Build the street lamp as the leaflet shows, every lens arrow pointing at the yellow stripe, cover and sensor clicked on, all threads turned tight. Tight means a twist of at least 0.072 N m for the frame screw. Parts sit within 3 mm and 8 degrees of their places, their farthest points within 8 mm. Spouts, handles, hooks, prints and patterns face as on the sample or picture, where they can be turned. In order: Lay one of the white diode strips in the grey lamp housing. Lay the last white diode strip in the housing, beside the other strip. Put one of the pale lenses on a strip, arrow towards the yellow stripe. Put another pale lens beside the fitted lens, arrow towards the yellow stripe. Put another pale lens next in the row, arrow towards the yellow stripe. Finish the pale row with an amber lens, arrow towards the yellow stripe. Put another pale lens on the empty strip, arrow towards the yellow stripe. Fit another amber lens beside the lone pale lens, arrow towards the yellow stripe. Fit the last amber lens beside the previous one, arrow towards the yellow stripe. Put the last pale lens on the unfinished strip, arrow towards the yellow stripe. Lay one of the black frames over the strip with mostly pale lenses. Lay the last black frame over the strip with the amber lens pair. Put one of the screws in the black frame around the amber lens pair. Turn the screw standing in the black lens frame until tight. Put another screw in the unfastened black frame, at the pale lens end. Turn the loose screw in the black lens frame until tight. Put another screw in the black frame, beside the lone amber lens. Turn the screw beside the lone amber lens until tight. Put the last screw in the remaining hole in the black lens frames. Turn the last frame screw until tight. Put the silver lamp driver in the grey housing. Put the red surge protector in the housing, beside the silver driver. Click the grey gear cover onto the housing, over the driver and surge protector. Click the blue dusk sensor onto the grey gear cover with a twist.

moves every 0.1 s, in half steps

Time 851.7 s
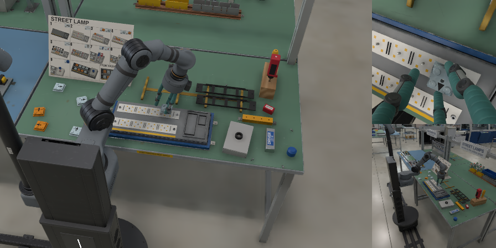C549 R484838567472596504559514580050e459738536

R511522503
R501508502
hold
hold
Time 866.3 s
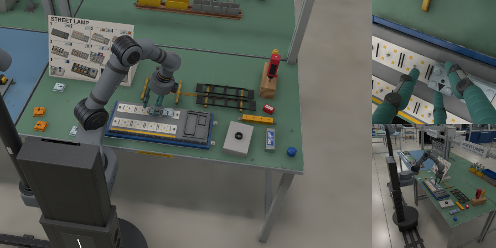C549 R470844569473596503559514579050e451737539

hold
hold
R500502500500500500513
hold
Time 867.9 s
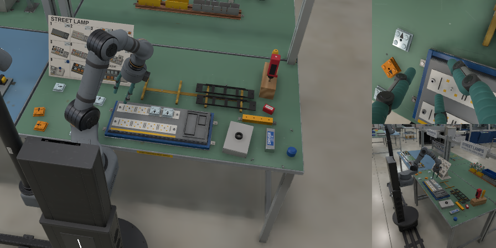C549 R434835582467594506563517575063e430731540

R396498536502504506500
R399500538502504506500
R401504537502506508500
R404510536502506508500
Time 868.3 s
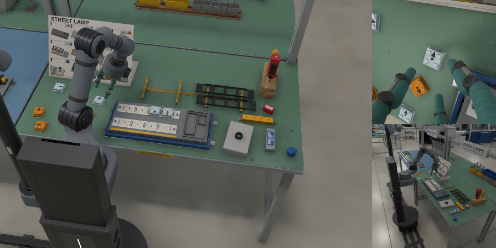C549 R412836591463592509566520573063e418731542

R419522529502504506500
R445540519503502503500
R470550511
R491550505
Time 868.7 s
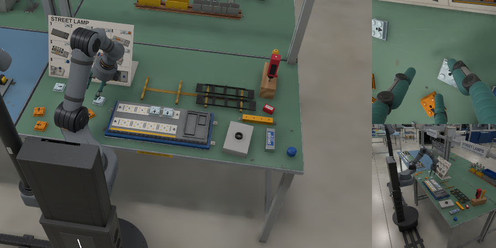C549 R401845594461592510566520572063e413735547

R498538501
R502518499501502502500
hold
hold
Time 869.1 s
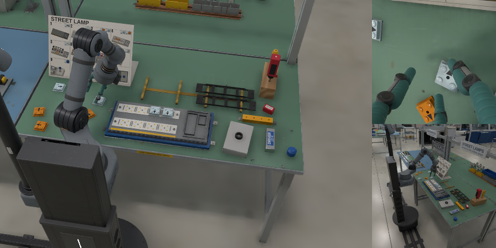C549 R401848594460591510566521572063e414737550

R500500500
R502506499
R504518499501500497500
R506524500
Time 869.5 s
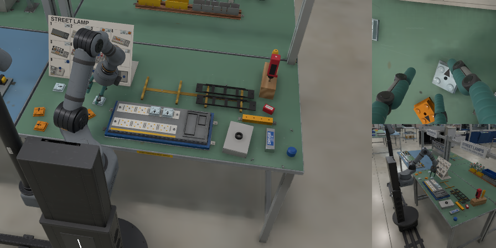C549 R401851594461591511567520572063e415738550

R502524499
R502520499500500500483
R500510500
hold
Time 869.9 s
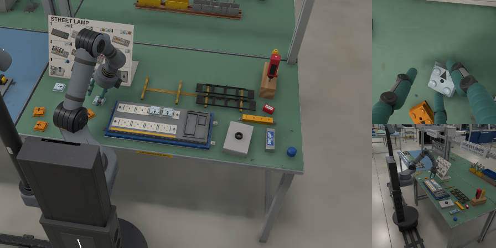C549 R402854594461591511567520572054e416740552

hold
hold
hold
R500500500500500500493
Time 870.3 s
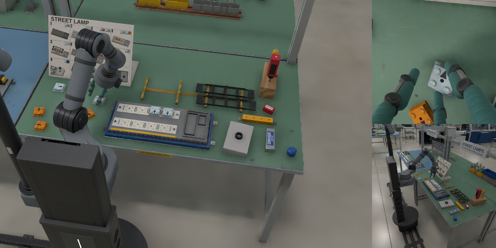C549 R402854594461592511567520572051e416740552

R500500500500500500504
R500488500
R500464500
R501440497501498497500
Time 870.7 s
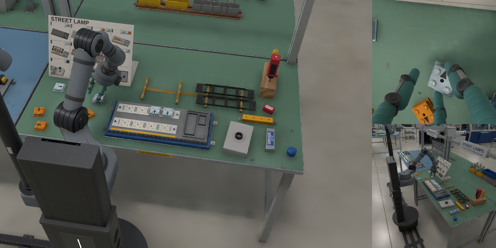C549 R402849594462592511567519572050e415738550

R505424496503494497500
R513424494506480494500
R528438489512458486500
R540460486514442479500
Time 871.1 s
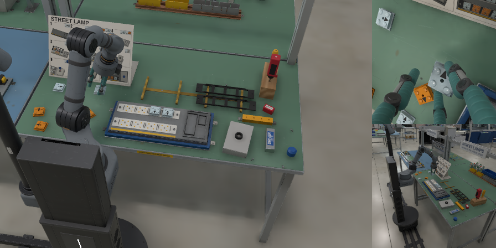C549 R406834593467594511550508586050e412730541

R545478482516434476500e492490481
R545492482514432479500
R543498483514434477500
R545502482512434477500
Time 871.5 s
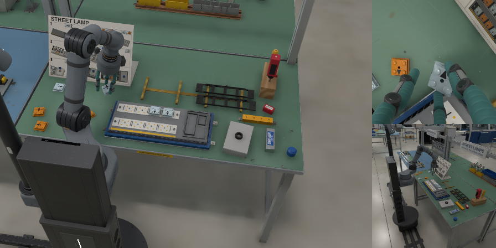C549 R416832589480598508502493600050e411728537

R543502483508432479500
R543500483506432479500
R543500483504432478500
R545500482502430479500
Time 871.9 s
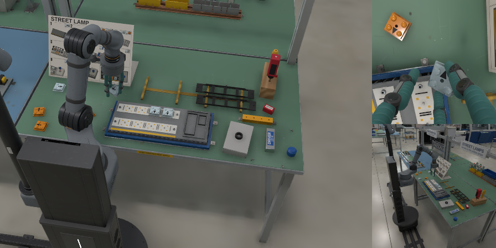C549 R425832585493600505451492587050e411727535

R545502482500430481500
R545500482497432482500
R543500483494432481500
R543500483492432481500
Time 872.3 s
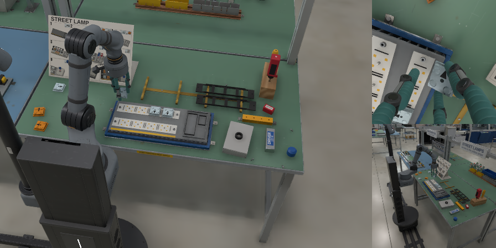C549 R435832581505600502413504550050e412726534

R543500483490432482500
R545500482488432483500
R545498482486432483500
R542498481485432484500
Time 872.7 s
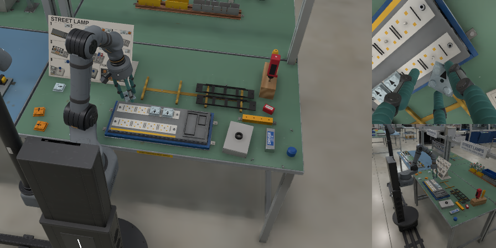C549 R444832577518598499402518499050e413725533

R543500483482432483500
R543500483478434484500
R545502482476434484500
R545506482475436487500
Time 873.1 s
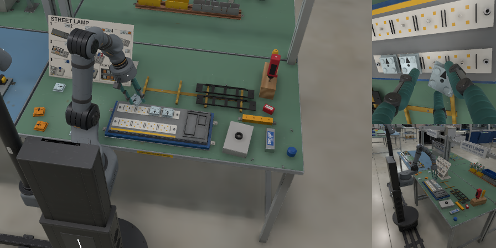C549 R454833573531595496418525448050e415725533

R543512483475438487500
R534522487477448488500
R522536491485466492500
R511532495492484496500
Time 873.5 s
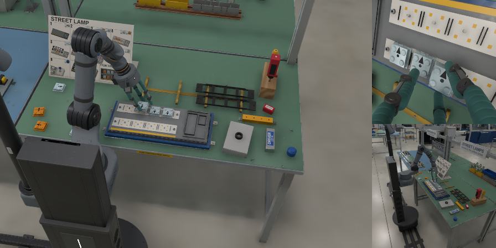C549 R460839570540592494442520421050e417727537

hold
R498502501
R498500501500500500500
hold
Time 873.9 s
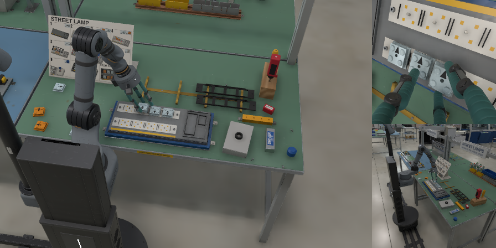C549 R460840571540591494443520421050e417727538

hold
R496502499502500499500
R494506502
R494506502
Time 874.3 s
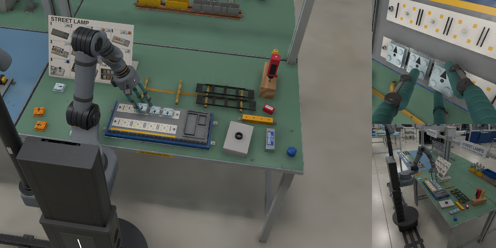C549 R459840571540591495443521421050e417727538

R497504503
R498504501
R500506500
R500508500
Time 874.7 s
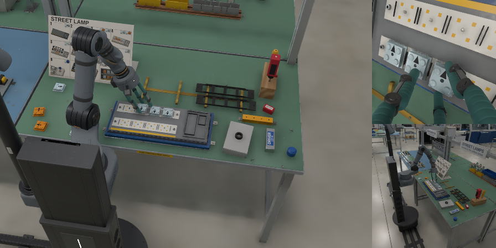C549 R459842571540591495443521421050e417728539

R500510500
R500510500
R500508500
hold
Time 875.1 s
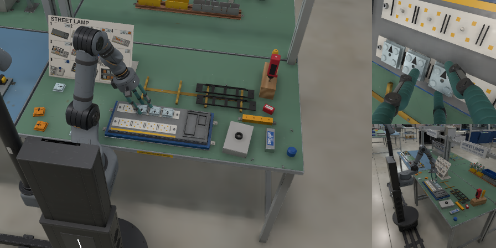C549 R459843571540591495443521421050e417729541

hold
R500502500500500500513
hold
hold
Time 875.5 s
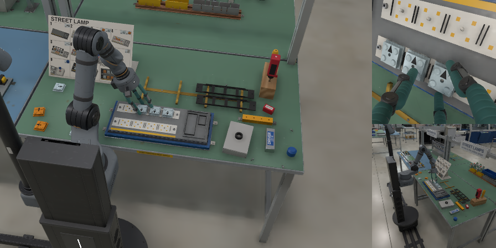C549 R459844571540591495443521421060e417729541

hold
R499494498
R497476499503500501500
R492458500503506503500
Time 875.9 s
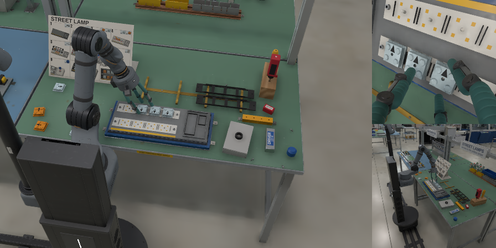C549 R459840571540592496442522421064e417728539

R468460499511530507500
R445474498516554512500
R430488498517564514500
R427498500517568514500
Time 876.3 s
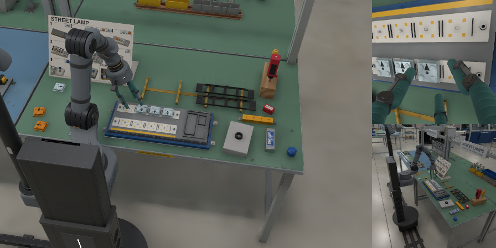C549 R447835570530595493415523452064e413725533

R426502498515570514500
R428502497512572513500e477502499
R429500499510572514500e477504501
R427500500508570512500
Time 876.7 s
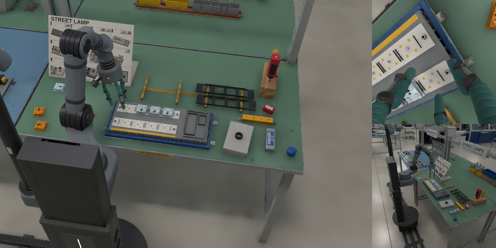C549 R431835570515598490401516506064e408726533

R427500500505570511500
R428502497502572512500
R429500499499572511500
R429500499497572511500
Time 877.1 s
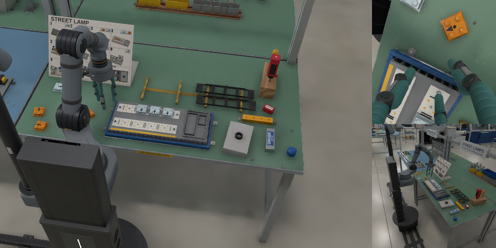C549 R415835570501599486418508556064e404726534

R428500497495570510500
R429502499492570509500
R429508499490570507500
R432518498488566508500
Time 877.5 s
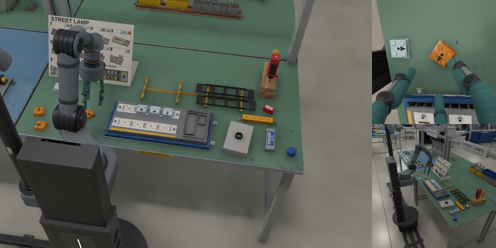C549 R399836569486598483457510590064e401728536

R448534499489552505500
R464548499491538505500
R479554500497520503500
R494548500
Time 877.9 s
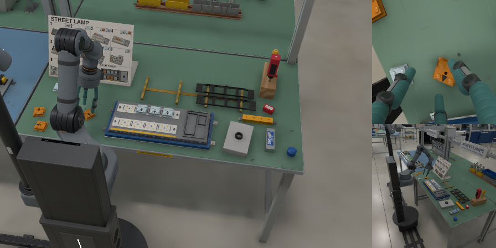C549 R392847569479596482479514597064e400732542

R500528500500500500500
R500508500500500500500
R500500500
hold
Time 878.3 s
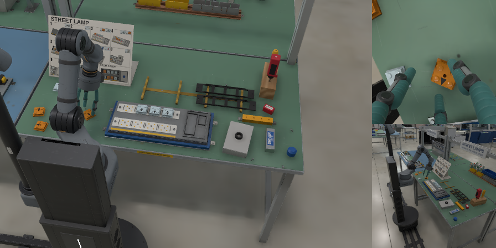C549 R392849569479596482480514597064e400733545

R500502500
R498512501502500499500
R498522501
R498524501
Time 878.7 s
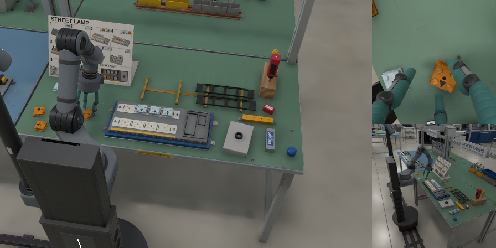C549 R392852569479596483480513597064e400734546

R501522502
R500514500
hold
hold
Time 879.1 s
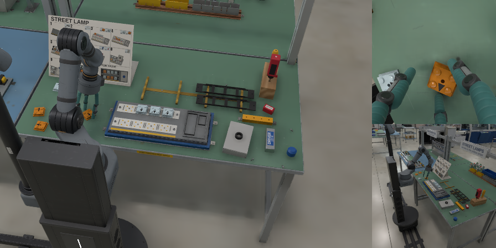C549 R392855569479596483480513597064e401736548

R500500500502500499483
hold
R500500500500500500500
hold
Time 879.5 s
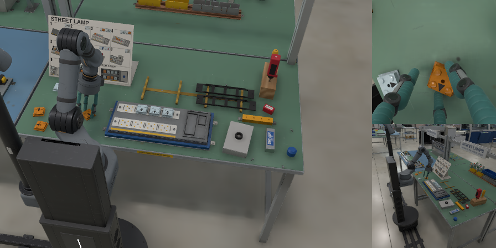C549 R392855569480596483480513597051e400735548

hold
hold
R500496500500500500494
R500478500
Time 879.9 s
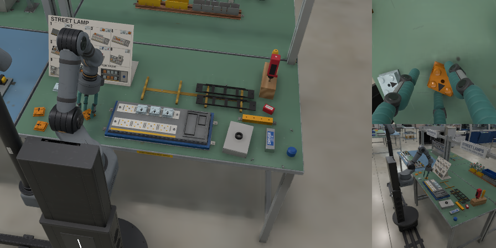C549 R392854569480596483480513597050e400735548

R502456499
R504436501500502500500
R511426501500506500500
R530432503500516500500
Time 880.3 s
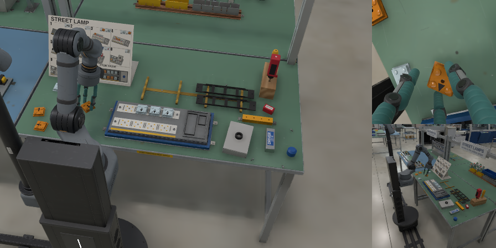C549 R394840570479597485483512598050e400729539

R551450503497526499500
R564472505497534499500
R569490506499536498500
R567498507500536500500
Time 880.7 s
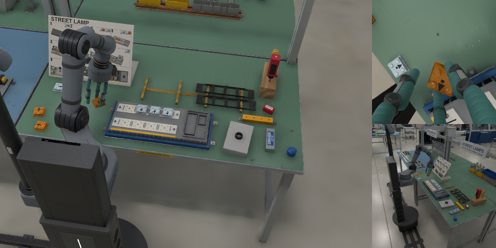C549 R408834571477597490508512599050e406727534

R567500507500536500500
R569502506499536498500
R569502506499536498500
R569500506500536500500
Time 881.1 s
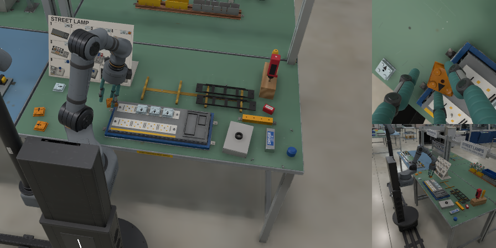C549 R423835572475597496535513593050e415727534

R569500506501534502500
R567506507501534502500
R563512508501534502500
R545522505500524500500
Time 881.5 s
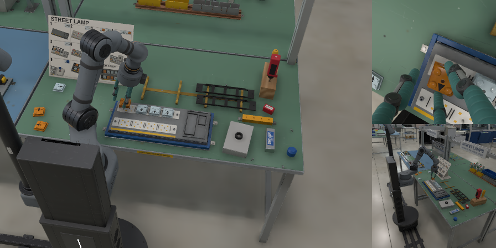C549 R435836573473596503555513583050e425729535

R526530502500514500500
R511522501
hold
hold
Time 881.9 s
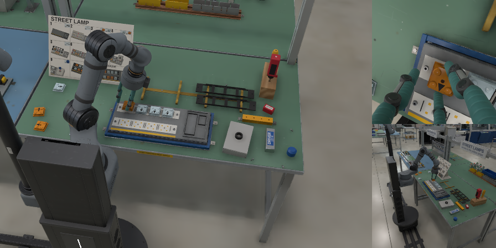C549 R439840574473596504560513579050e429731537

hold
R500500500
R502504499
R504506499
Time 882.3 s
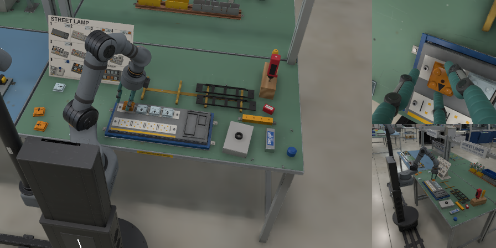C549 R439840573473596504560513579050e429731537

R506506498501502497500
R504506501
R500504500
R500504500
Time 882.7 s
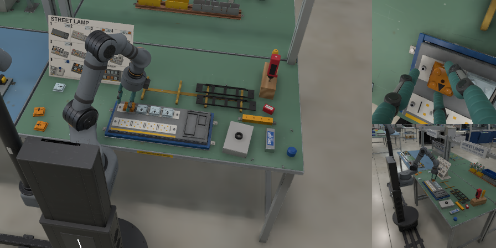C549 R440842573474596505561512579050e429731537

R500506500
R500508500
R500510500
R500508500
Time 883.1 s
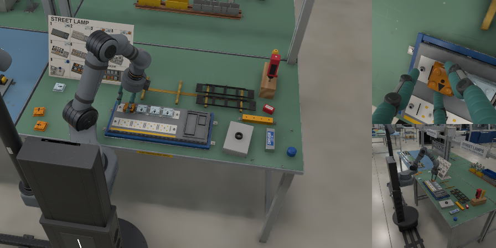C549 R440844573474596505561512579050e430732538

R500504500
hold
hold
R500500500500500500513
hold
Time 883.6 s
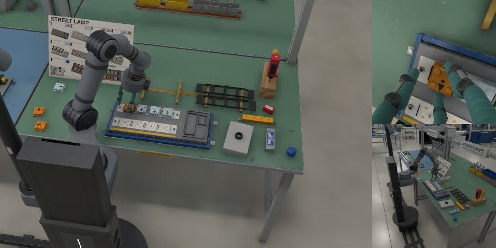C549 R440844573474596505561512579053e430732538

hold
hold
hold
hold
R500488500
